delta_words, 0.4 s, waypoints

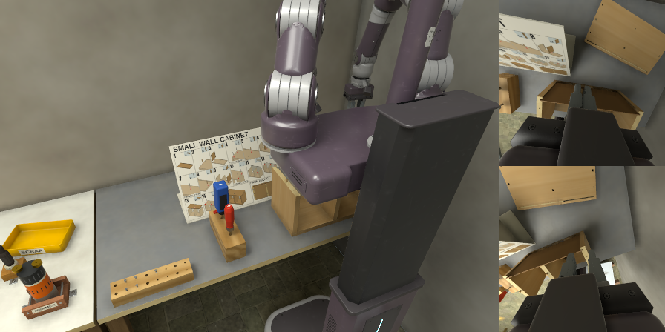R 401 537 1111, 0 100 -1, 99 0 17, 26. L 167 563 1065, -7 99 15, 93 1 36, 6. Base. Camera 1659, -1 57 82, 100 2 0

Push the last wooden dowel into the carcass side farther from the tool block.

R right 0 tipaway 0 L right 57 down 21 away 2 tipright 1 close 6 B500500500
